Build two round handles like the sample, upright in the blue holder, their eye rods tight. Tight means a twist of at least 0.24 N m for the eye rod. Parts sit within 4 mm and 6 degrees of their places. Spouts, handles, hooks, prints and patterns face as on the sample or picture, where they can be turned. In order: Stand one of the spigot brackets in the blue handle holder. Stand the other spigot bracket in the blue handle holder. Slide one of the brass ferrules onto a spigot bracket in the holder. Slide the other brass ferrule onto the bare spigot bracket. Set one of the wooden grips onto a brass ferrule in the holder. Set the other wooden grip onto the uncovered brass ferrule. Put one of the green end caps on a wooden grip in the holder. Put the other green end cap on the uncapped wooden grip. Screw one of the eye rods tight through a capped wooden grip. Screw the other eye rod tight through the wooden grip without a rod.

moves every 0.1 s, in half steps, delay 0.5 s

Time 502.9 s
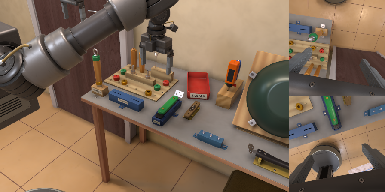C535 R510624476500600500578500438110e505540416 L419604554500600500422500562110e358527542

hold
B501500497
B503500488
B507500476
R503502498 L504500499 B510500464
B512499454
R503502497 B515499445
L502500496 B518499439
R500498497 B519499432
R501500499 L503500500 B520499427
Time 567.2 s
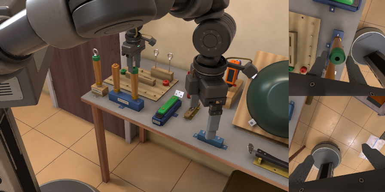C535 R534604375500600500515500401110e489520335 L488641511500600500445500416044e468545561

L482554584e446536552
L480556582e448534546
L480556580e446536543
L480558582
L480558584e441550539
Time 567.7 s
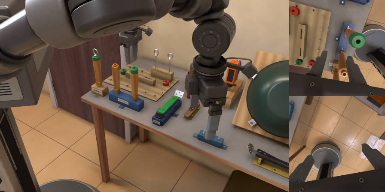C535 R534604375500600500515500401110e489520335 L484641529500600500445500416044e455547575

L479558586
L480556582
L480556580
Re500500500 L480556582e452538518
L480556580
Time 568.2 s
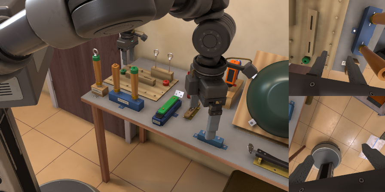C535 R534604375500600500514500401110e489520335 L479656549500600500445500416044e443555584

L480556580
L483552574
L485546562
L490538547
L493526531
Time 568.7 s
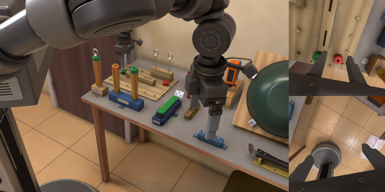C535 R534604375500600500514500401110e489520335 L473673574499600500445500416044e427568592

L495518517
L497508508
L500502502
hold
hold
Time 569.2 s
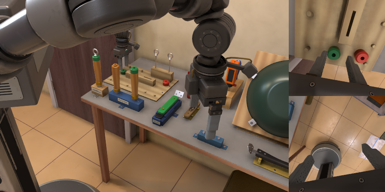C535 R534604375500600500515500401110e489520335 L470684589500600500445500416044e425573592

L500510500
L500522500
L500528500
L500526500
L500520500
L500514500e498516498
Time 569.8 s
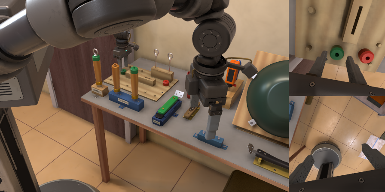C535 R534604375500600500515500401110e489520335 L469686590500600500445500416044e425574592

L500508498
hold
hold
L500498500500500500483
hold
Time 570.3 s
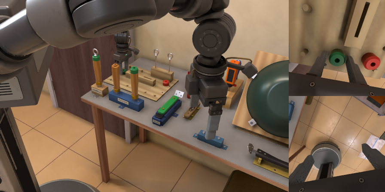C535 R534604375500600500515500401110e489520335 L469692590500600500445500416044e427577591

hold
L500500500
hold
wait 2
L500500500500500500490
hold
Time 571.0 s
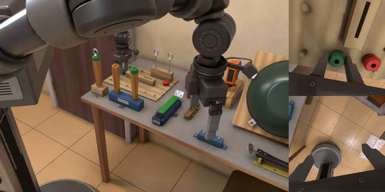C535 R534604375500600500515500401110e489520335 L469693590500600500445500416035e427579591

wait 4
L500478498
L501454496
L498428487
L496408477
L496402463
L497406447
L497416433
L495424422
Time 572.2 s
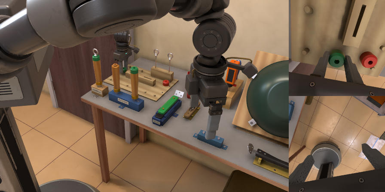C535 R534604375500600500515500401110e489520335 L469686589500600500445500416034e423574593

L494432414
L495438410e527472495
L495440408e540462489
L495440408e549452484
L496442408e557444477
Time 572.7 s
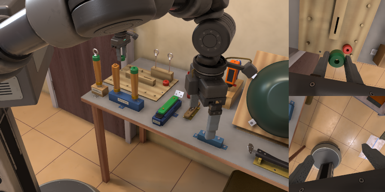C535 R534604375500600500514500401110e489519335 L469662576501600501445501416034e418565595

L496442408e562440472
L494442408e565432464
L495444412e564432458
L494454426e553448460
L496464438e545464465
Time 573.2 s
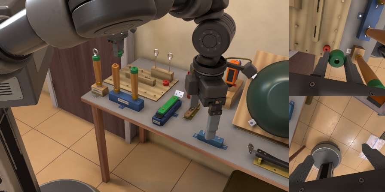C535 R534604375500600500514500401110e489520335 L467645552501600501445501416034e429555591

L497478457e533476471
L498490473e521484481
L498496487
hold
L500500500
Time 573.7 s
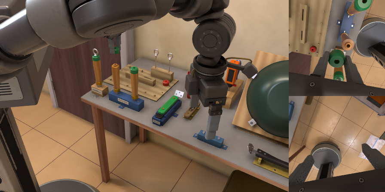C535 R534605375500600500515500401110e489520335 L466631530500600501445501416034e444540581

hold
L500502500
L500516500
L502530500
L502546500
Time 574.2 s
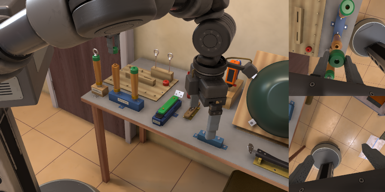C535 R534604375500600500515500401110e489520335 L466629525500600500445500416034e447538578

L502554498
L500548498
L500534500
L498524500
L498518500
L500516500
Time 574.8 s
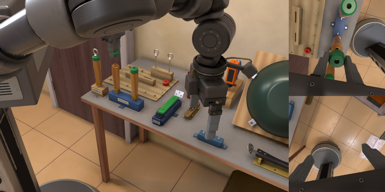C535 R534604375500600500514500401110e489520335 L466637525499600500445500416034e450545578

L500514500
L500508500
hold
hold
L500502500500500498510
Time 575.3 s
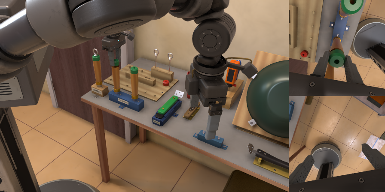C535 R534604375500600500514500401110e489520335 L466644525500600500445500416034e452550578

L500502500500500500509
hold
hold
L500494500
L498486500
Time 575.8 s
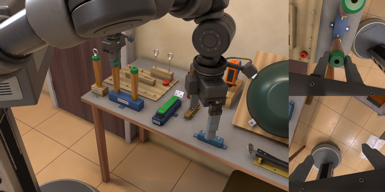C535 R534604375500600500515500401110e489520335 L466646525500600500445500416035e452551578

L498478500e493478503
L500468500e491470503
L509462506500500500482e487470502
L526458517e481470507
L547468532e478480512
